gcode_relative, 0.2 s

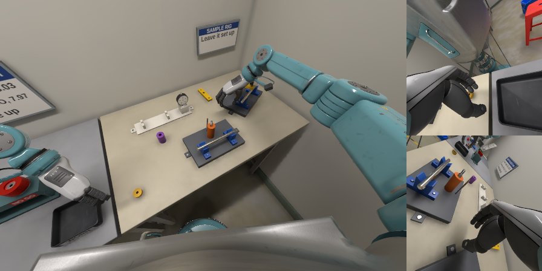R 629 -173 881, 12 1 -99, -4 100 0, 42, tips 15 19 125, 21 75 125, 4 76 126. L 279 301 882, 0 0 -100, 53 85 0, 42, tips 15 -18 124, 21 -75 125, 5 -75 125. Base. Head -6 55. Camera 157 -7 1309, 57 -6 -82, -10 -99 0

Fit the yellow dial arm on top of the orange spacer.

T1 G91 G1 X0.0 Y0.0 Z0.0 A0.0 B0.0 C0.0 S42.2
T2 G91 G1 X0.0 Y0.0 Z0.0 A0.0 B0.0 C0.0 S41.6
M100 (base) 5.6 -11.0 1.3
